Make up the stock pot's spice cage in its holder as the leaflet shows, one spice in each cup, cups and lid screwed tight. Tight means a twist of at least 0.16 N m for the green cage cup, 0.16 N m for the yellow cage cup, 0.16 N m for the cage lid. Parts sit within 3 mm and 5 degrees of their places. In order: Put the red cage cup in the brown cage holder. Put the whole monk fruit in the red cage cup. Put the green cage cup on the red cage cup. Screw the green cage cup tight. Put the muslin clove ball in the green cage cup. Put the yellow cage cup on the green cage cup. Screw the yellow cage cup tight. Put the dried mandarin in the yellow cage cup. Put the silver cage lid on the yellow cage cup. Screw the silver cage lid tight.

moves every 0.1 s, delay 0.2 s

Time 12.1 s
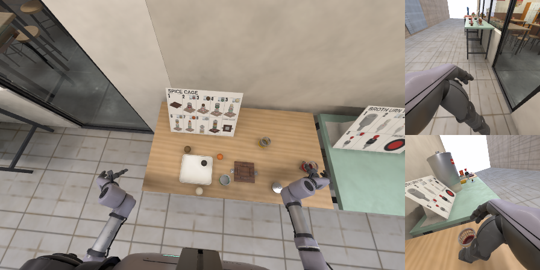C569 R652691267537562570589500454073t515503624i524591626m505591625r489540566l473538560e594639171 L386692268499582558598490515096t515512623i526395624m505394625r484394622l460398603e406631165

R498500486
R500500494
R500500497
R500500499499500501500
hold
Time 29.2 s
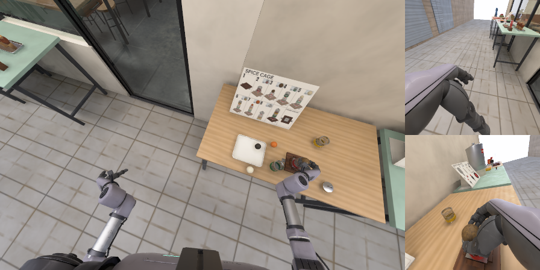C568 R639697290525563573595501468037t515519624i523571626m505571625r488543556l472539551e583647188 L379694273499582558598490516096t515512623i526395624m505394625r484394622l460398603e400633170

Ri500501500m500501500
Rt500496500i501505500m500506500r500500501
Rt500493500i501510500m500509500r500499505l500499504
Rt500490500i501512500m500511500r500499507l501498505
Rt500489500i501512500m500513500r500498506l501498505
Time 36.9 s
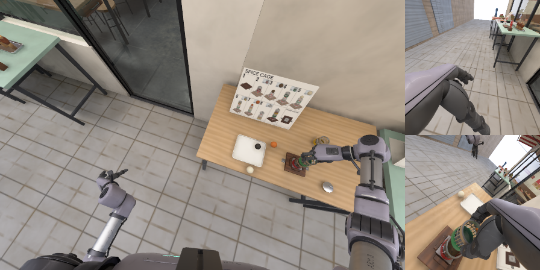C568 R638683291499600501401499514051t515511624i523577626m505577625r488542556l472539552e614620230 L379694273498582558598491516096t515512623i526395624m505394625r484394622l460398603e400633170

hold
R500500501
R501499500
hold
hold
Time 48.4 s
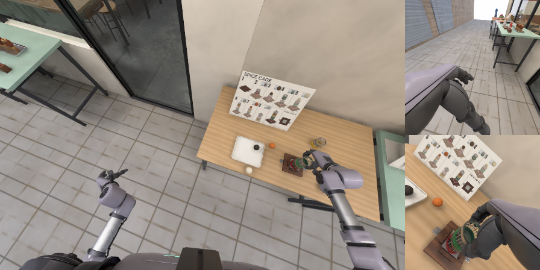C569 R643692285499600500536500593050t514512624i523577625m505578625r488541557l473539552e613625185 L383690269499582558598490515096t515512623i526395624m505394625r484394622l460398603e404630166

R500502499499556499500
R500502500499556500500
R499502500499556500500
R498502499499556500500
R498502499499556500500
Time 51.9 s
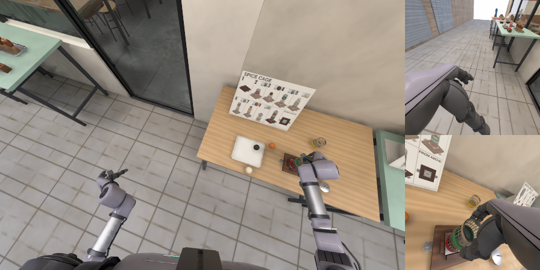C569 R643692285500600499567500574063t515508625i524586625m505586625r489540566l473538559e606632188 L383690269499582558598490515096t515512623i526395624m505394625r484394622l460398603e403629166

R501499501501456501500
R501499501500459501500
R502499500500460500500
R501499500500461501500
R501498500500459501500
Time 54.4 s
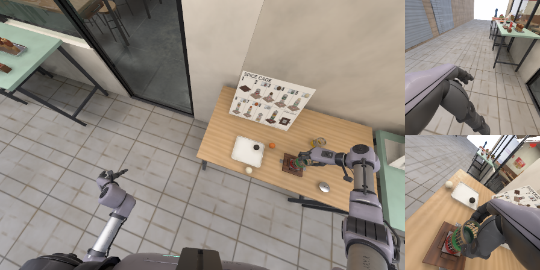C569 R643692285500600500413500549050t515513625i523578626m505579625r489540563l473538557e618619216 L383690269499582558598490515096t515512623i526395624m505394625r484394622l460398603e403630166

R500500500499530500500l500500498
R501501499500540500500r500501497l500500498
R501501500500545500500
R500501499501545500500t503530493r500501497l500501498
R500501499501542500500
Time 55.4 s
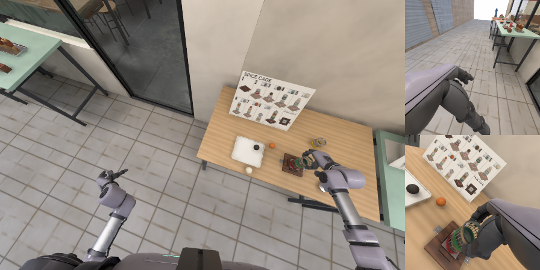C569 R643692285499600500528500596050t514513624i523577625m505578625r488542556l472539552e616622185 L383690269499582558598490515096t515512623i526395624m505394625r484394622l460398603e404630166

R500501500500555499500
R500501499500557499500t505530494l500501499
R500501499499556500500
R499502500499555500500
R499502500499556500500
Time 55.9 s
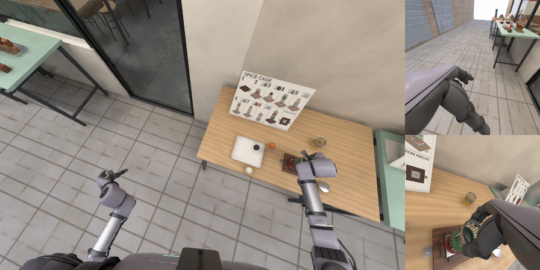C569 R643692285499600501596500529050t515513624i523577625m505578625r488543556l472540551e597639198 L383690269499582558598491515096t515512623i526395624m505394625r484394622l460398603e404630166

R498502500498557500500
R498502499498555500500
R498501500499556500500
R498501500499552501500
R497501500499544501500
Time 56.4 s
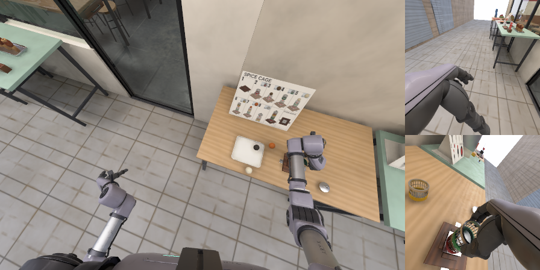C569 R644692285501600502572501431050t515513624i523577625m505578625r488543556l472540551e588638228 L383690269499582558598491515096t515512623i526395624m505394625r484394622l460398603e404630166

R497501499499532501500
R497501499499516501500
hold
Rt510530494
hold
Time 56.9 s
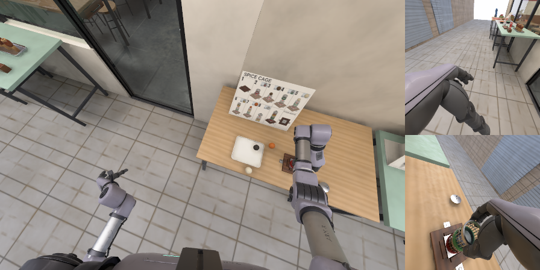C569 R644692285501600501534500406050t510513624i523577625m505579625r488543556l472540551e589631241 L383690269499582558598490515096t515512623i526395624m505394625r484394622l460398603e403630166

Rt507519498i499491499m500490498
Rt501503500i500498500m500498500
Rt500499500i500501500m500501500
R497500500
Rt500500499m500501500
R499499500t500499500i500501500m500501500
R499496499500500500500t500497500i500503500m500504500
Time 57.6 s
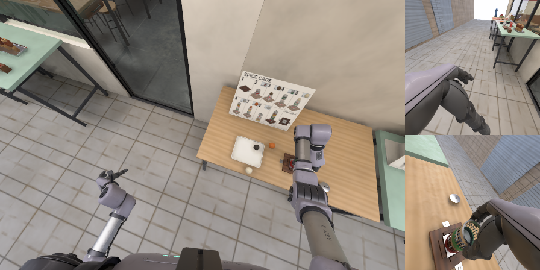C569 R643692285500600500533500406054t510510624i523579625m505580626r488543556l472540551e589631242 L383690269499582558598490515096t515512623i526395624m505394625r484394622l460398603e403630166

R496489499500498499500t502494500i501508500m500507500r500499504l500498503
R488486496501494497500t503496500i501508500r500499505l500499504
R473493491504485492500t504498500i500505500r500499505l500499504
R458502485506477488500t503501501i500501500r500499505l500499505
R448509481508472487500i500499500r500499505
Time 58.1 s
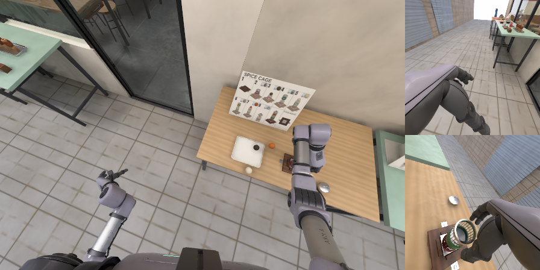C569 R638687283506600504543500410067t513505624i524588625m505587626r488541561l473539555e586638232 L383690269499582558598490515096t515512623i526395624m505394625r484394622l460398603e403630166

R447510481510470488500t501501500l500499503
R448509480512470489500
R449509479513471489500l500500501
R449509479515471491500l500500501
R449509480516470493500
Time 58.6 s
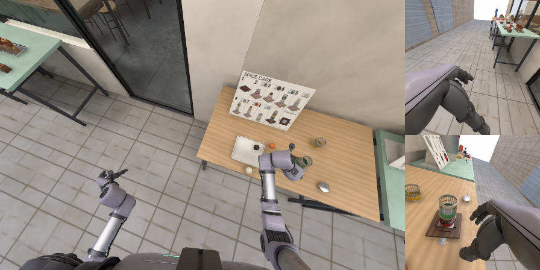C569 R610692274519593530584500446066t515507624i524587625m505587626r489540566l473538559e559651194 L383690269499582558598491515096t515512623i526395624m505394625r484394622l460398603e404630166

R450509480517469494500
R451509480517470496500
R454509482517471498500
R459508484515474500500
R469507488511480502500
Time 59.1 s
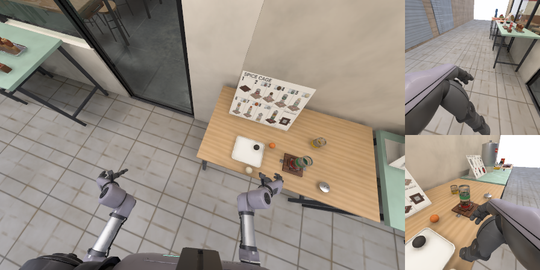C569 R584695265503578562600499497066t515506624i524587625m505587626r489540566l473538560e539640159 L383690269499582558598491515096t515512623i526395624m505394625r484394622l460398603e404630166

R479505492508486502500
R490503496
hold
hold
R499501500
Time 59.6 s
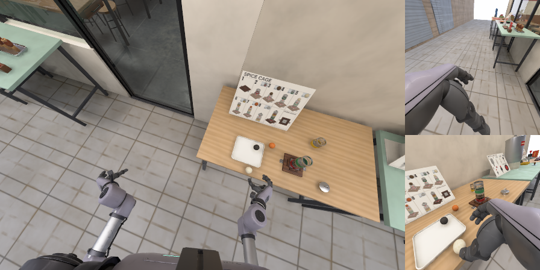C569 R574697261488570570599500517066t515506624i524587625m505587626r489540566l473538560e542635150 L383690269499582558598490515096t515512623i526395624m505394625r484394622l460398603e404630166

hold
R500502500 L500501500
R500507500e501506500 L500506500e500506500
R500513500e500514500 L500514500e500514500
R500517500e499519499 L500518500e499518500
R500516500e499517500 L500515500e499517500
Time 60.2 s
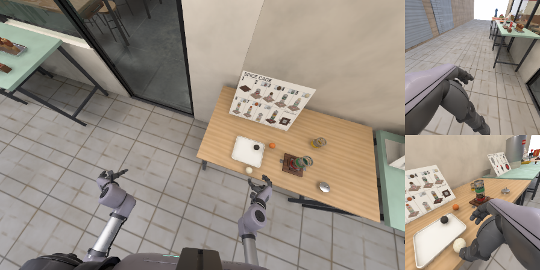C569 R573698261488570570598500518066t515506624i524587625m505587626r489540566l473538560e543635150 L383691269499582558598491515096t515512623i526395624m505394625r484394622l460398603e404630166

R500509500e500509500 L500508500e499509500
hold
hold
hold
hold
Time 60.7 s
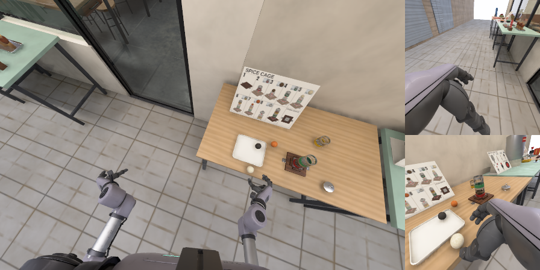C569 R573699262487570570598500518066t515506624i524587625m505587626r489540566l473538560e543636151 L383691269499582558598491516096t515512623i526395624m505394625r484394622l460398603e404631166

R498509509
R497518518500499500500
R496523525
R496525525
R496523522
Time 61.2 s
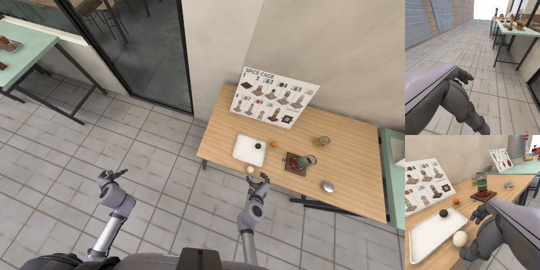C569 R572706269487570570598500519066t515506624i524587625m505587626r489540566l473538560e544641158 L383691269499582558598490516096t515512623i526395624m505394625r484394622l460398603e404631166

R497517516
R498509508
R499503502
hold
hold
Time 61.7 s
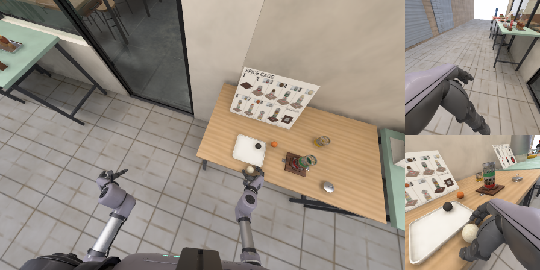C569 R571713276487570570598500519066t515506624i524587625m505587626r489540566l473538560e545645166 L383691269499582558598490516096t515512623i526395624m505394625r484394622l460398603e404631166

Rt500503500i500498500m500498500
Rt500506500i500495500m500495500
hold
Rt500505500i500495500m500495500
Rt500504500i500495500m500495500
Rt500504500i500495500m500495500
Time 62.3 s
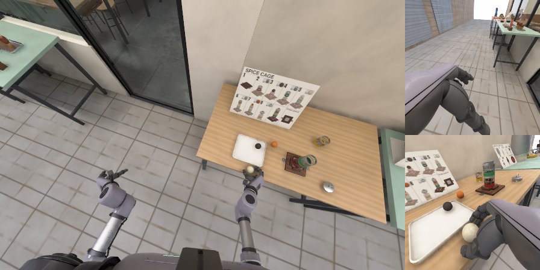C569 R571713276486570570598500519055t515512624i524582625m505582626r489540566l473538560e545645166 L383691269499582558598490516096t515512623i526395624m505394625r484394622l460398603e404631166

Rt500504500i500495500m500495500
Rt500504500i500495500m500494500
Rt500504500i500495500m500494500
Rt500504500i500495500m500494500
Rt500504500i500495500m500494500
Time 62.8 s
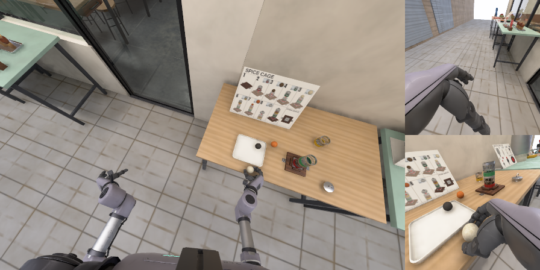C569 R571713276486570570598500519042t515518624i523575625m505574626r489540566l473538560e545645166 L383691269499582558598490516096t515512623i526395624m505394625r484394622l460398603e404631166

Rt500504500i500495500m500494500
Rt499500500i500499500m500499499
Rt500506499i500498499m500497498l500500499
R500500500t501512498i500496499m500495498r500500497l500500497
Rt501516497i500494499m500493498
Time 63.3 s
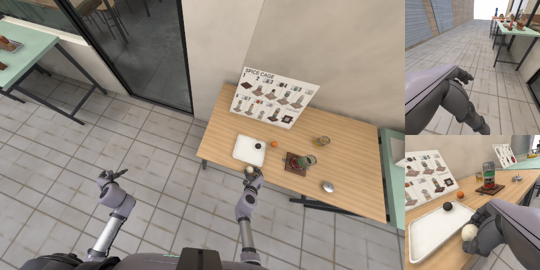C569 R571713276486570570598500519035t515519624i523570625m505569625r489540566l473538559e545645166 L383691269499582558598490516096t515512623i526395624m505394625r484394622l460398603e404631166

R501498500r500500497l500500497
R502488500i499492498m500491497r500500497l500500498
R506478501500501500500l500500498
R518469503500504500500t502514497r500500497l500500498
R531464505501506500500
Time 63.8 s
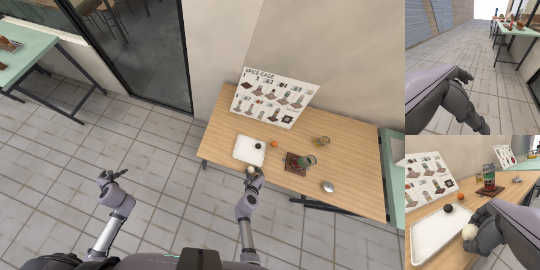C569 R572708276487570570598500519033t515521624i522569625m505569625r489541561l473538555e544645165 L383691269499582558598490516096t515512623i526395624m505394625r484394622l460398603e404631166

R540463506501508500500t502515497m500492498r500501497l500501498
R544462507501509500500
R544462507502509500500
R543463507502509499500r500501498l500501498
R542464507501508499500
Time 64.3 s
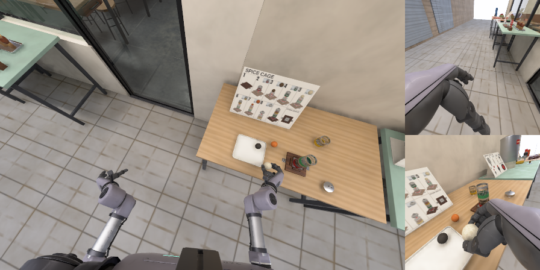C569 R590690279494569572600501507033t515521624i522569625m505568625r488541557l473539553e551645164 L383691269499582558598490516096t515512623i526395624m505394625r484394622l460398603e404631166

R539466507501508499500
R530474505501507499500
R521482504501505499500
R510491502
R503496501500501500500
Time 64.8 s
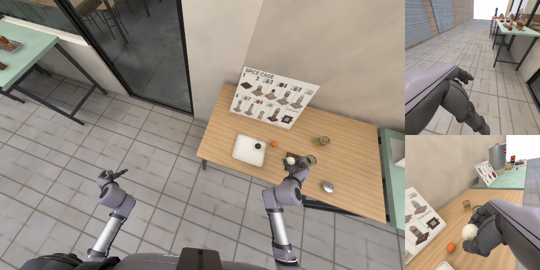C569 R611673283505567574600500493033t515521624i522569625m505568626r488542556l472539551e574644168 L383691269499582558598490516096t515512623i526395624m505394625r484394622l460398603e404631166

hold
R500500500
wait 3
R500501500
hold
hold
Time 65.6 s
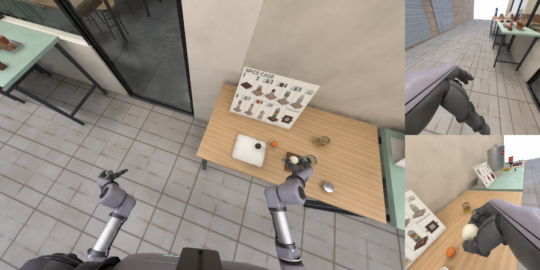C569 R612672283505567574600500493033t515521624i522569625m505568626r488542556l472539551e575644168 L383691269499582558598490516096t515512623i526395624m505394625r484394622l460398603e404631166

hold
B504499496
B515497485
R501499501 B530495471
B544493459
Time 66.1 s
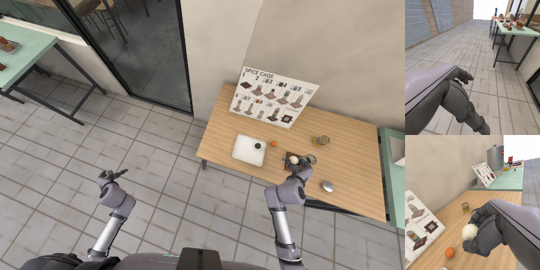C569 R613672282506567574600500491033t515521624i522569625m505568626r488542556l472539551e575644169 L384691271499582557598491515096t515512623i526395624m505394625r484394622l460398603e404631170

B552491450
B553490448
B551490450
B542493459
B530495471
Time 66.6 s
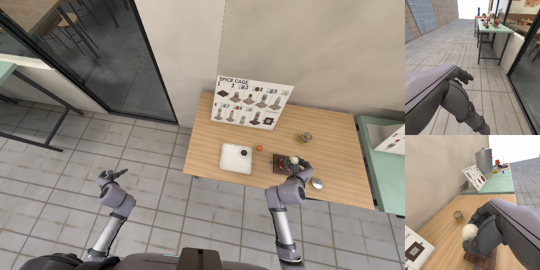C569 R615671284507567574600501490033t515521624i522569625m505568626r488542556l472539551e575643170 L386691276500582558599491514096t515512623i526395624m505394625r484394622l460398603e404631168

B514498486
hold
hold
hold
hold
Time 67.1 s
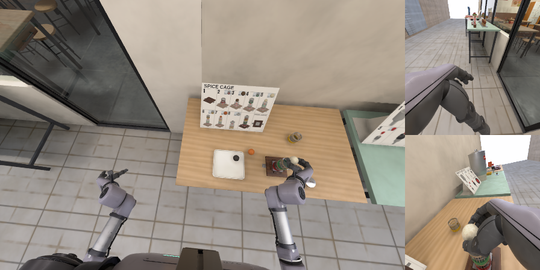C569 R610672279506567574600500492033t515521624i522569625m505568626r488542556l472539551e573644166 L381692266499582557598491516096t515512623i526395624m505394625r484394622l460398603e402632164

hold
hold
R501508498
R502516497
R501519498
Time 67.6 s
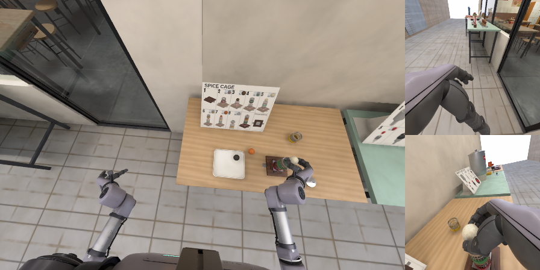C569 R611674280506567574600500492033t515521624i522569625m505568626r488542556l472539551e573644166 L382692268499582558598490515096t515512623i526395624m505394625r484394622l460398603e402632165

R500516499
R500509500500501500500
hold
R500501500500500500500
hold
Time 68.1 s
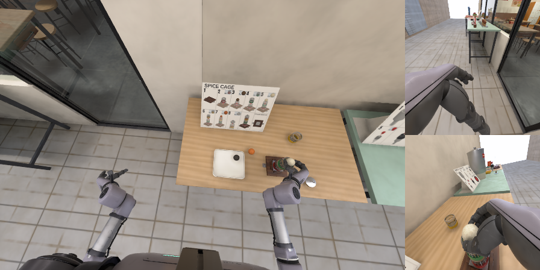C569 R611680279507567574600500491033t515521624i522569625m505568625r488542556l472539551e571644166 L382692267499582558598490515096t515512623i526395624m505394625r484394622l460398603e402632165

Rt501510498i500496499m500495498r500501500l500501500
Rt500503500i500499500m500498500r500501500
Rt500499500i500501500m500501500r500499500l500499500
Rr500499500l500499500
Ri500501500m500502500
Rt500500499i500501500
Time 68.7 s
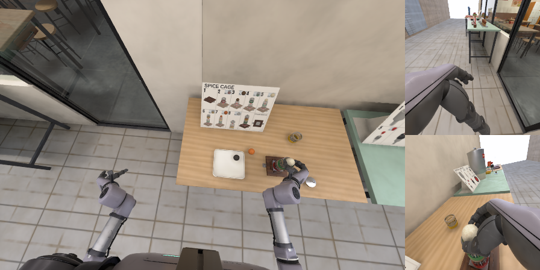C569 R611680279507567574600500491036t515518625i523570625m505569625r488542556l472539551e571644166 L382692267499582558598490515096t515512623i526395624m505394625r484394622l460398603e402632165

Rt500498500i500503500m500504500
Rt500494500i501507500m500511500r500499503l500499502
Rt500491500i501510500m500516500r500499505l500499504
Rt500490500i501511500m500520500r500498508l500499506
Rt500490500i501511500m500520499r500499506l500499505
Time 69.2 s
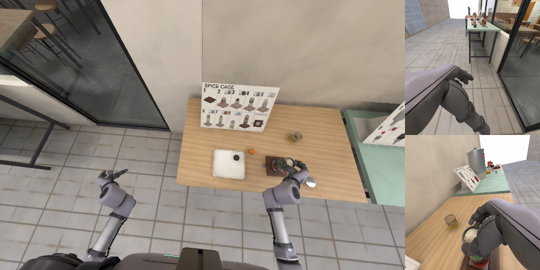C569 R611680279506567574600500491046t515515624i523575625m505575625r488541557l473539552e571644166 L382692267499582558598490515096t515512623i526395624m505394625r484394622l460398603e402632165

Ri501509500m500516498r500500505l500500504
Rt500497500m500510499
Rm500504500
Rm500494501l500500501
Rm500491501
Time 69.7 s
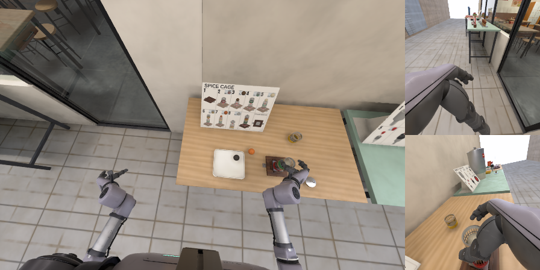C569 R611680279506567574600500491077t515503624i524590625m505600624r489540566l473538559e571644166 L382692267499582558598490515096t515512623i526395624m505394625r484394622l460398603e402632165

Rm500492501
hold
hold
Rm500499500
hold
